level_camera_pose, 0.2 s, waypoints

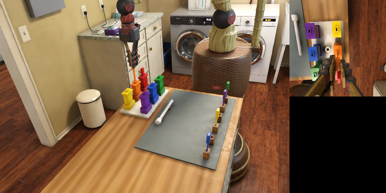R -109 477 1107, -1 100 0, -89 -1 45, 11. Base. Camera 708, -5 53 85, 100 10 0
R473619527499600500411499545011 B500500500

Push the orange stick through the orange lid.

R473620527499600500411499545000
